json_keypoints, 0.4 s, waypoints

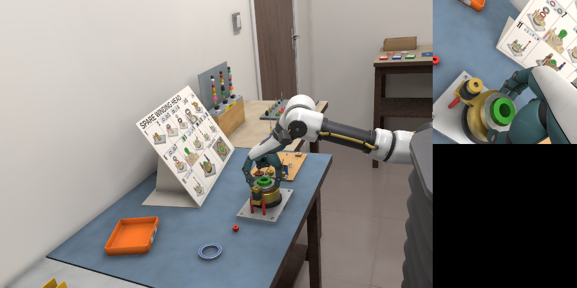R 465 -311 76, -1 -1 -100, 100 -7 -1, 53, tips 15 14 124, 24 82 125, 6 81 125, -9 40 59, -21 40 53. Base. Camera 249 582 567, 33 -87 -37, -94 -31 -13
{"arm": {"points": [466.0, -309.9, 195.7, 428.9, -308.1, 75.9, 501.7, -313.3, 75.5], "thumb": [15.5, 13.6, 124.2], "index": [23.6, 81.9, 125.3], "middle": [5.8, 81.0, 125.4], "ring": [-9.4, 40.2, 59.0], "little": [-21.1, 39.8, 53.5]}, "base": [0.0, 0.0, 0.000]}

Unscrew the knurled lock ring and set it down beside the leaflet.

{"arm": {"points": [465.7, -310.5, 196.1, 444.2, -330.6, 76.1, 486.7, -290.6, 76.0], "thumb": [15.3, 27.2, 122.7], "index": [23.2, 74.1, 124.9], "middle": [5.8, 74.3, 124.2], "ring": [-9.5, 40.7, 57.8], "little": [-20.8, 40.2, 52.9]}, "base": [-0.2, -0.5, 0.000]}
